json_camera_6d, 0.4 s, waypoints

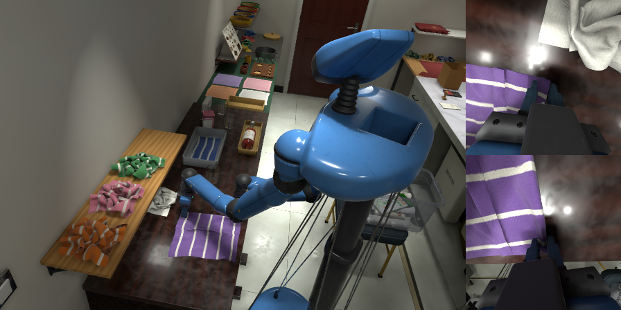R 18 310 1716, -14 84 52, 7 -51 85, 19. L -235 283 1722, -17 84 52, 8 -52 85, 25. Base. Camera 1247, 7 -82 -57
{"right": {"position": [0.018, 0.310, 1.716], "rotation": [-0.988, -0.154, -0.009, 0.073, -0.515, 0.854], "gripper": 0.019}, "left": {"position": [-0.235, 0.283, 1.722], "rotation": [-0.983, -0.184, -0.017, 0.082, -0.518, 0.852], "gripper": 0.025}, "base": [0.000, 0.000, 0.000]}

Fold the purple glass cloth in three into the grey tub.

{"right": {"position": [0.017, 0.314, 1.713], "rotation": [-0.988, -0.152, -0.008, 0.073, -0.518, 0.852], "gripper": 0.009}, "left": {"position": [-0.236, 0.287, 1.719], "rotation": [-0.983, -0.181, -0.021, 0.077, -0.518, 0.852], "gripper": 0.009}, "base": [0.000, 0.000, 0.000]}
